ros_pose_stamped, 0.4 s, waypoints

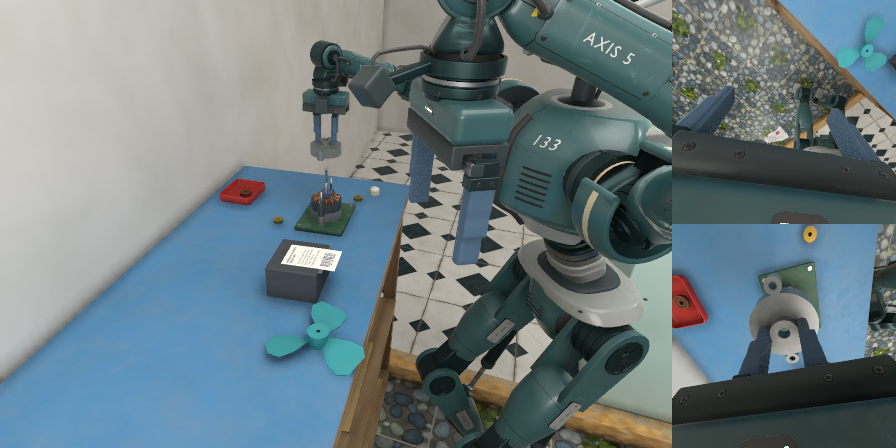R 417 -428 217, 0 0 -100, -90 43 0, 32. L 441 370 415, 0 0 -100, 0 -100 0, 110. Base. Camera 619 746 635, -17 -85 -49, -98 19 1
right_pose: {position: {x: 0.4169, y: -0.4284, z: 0.2169}, orientation: {x: 0.532, y: -0.847, z: 0.001, w: 0.000}}
right_gripper: {position: 0.0316}
left_pose: {position: {x: 0.4415, y: 0.3700, z: 0.4151}, orientation: {x: -1.000, y: 0.000, z: -0.002, w: 0.000}}
left_gripper: {position: 0.1100}
base: {forward: 0.0000, left: 0.0000, turn_left: 0.000}

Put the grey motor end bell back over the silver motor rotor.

right_pose: {position: {x: 0.4225, y: -0.3868, z: 0.1985}, orientation: {x: 0.532, y: -0.847, z: 0.001, w: 0.000}}
right_gripper: {position: 0.0272}
left_pose: {position: {x: 0.4415, y: 0.3697, z: 0.4153}, orientation: {x: -1.000, y: 0.000, z: -0.003, w: 0.000}}
base: {forward: 0.0001, left: 0.0000, turn_left: 0.000}
